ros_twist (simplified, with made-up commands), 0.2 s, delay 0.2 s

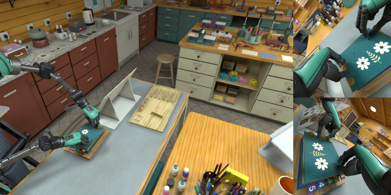R 518 75 82, 32 28 -91, 66 62 42, 2, tips 16 39 124, 23 56 126, 6 56 126, -10 40 66, -21 39 60. L 515 226 79, 1 2 -100, -94 35 0, 12, tips 13 -29 124, 25 -55 127, 7 -57 125, -10 -40 63, -21 -39 57. Base. Camera 988 -568 977, -12 78 -61, 99 17 1

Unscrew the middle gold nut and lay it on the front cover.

right_twist: {linear: {x: 0.000, y: 0.000, z: 0.000}, angular: {x: 0.00, y: 0.00, z: 0.00}}
right_gripper: {position: 0.016}
right_thumb: {thumb_x: 0.000, thumb_y: 0.000, thumb_z: 0.000}
right_index: {index_x: 0.000, index_y: 0.000, index_z: 0.000}
right_middle: {middle_x: 0.000, middle_y: 0.000, middle_z: 0.000}
right_ring: {ring_x: 0.000, ring_y: 0.000, ring_z: 0.000}
right_little: {little_x: 0.000, little_y: 0.000, little_z: 0.000}
left_twist: {linear: {x: -0.001, y: 0.002, z: 0.005}, angular: {x: -0.02, y: -0.01, z: 2.06}}
left_gripper: {position: 0.000}
left_thumb: {thumb_x: 0.000, thumb_y: 0.000, thumb_z: 0.000}
left_index: {index_x: 0.000, index_y: 0.000, index_z: 0.000}
left_middle: {middle_x: 0.000, middle_y: 0.000, middle_z: 0.000}
left_ring: {ring_x: 0.000, ring_y: 0.000, ring_z: -0.011}
left_little: {little_x: -0.001, little_y: -0.001, little_z: -0.006}
cmd_vel: {linear: {x: 0.000, y: 0.000}, angular: {z: 0.00}}
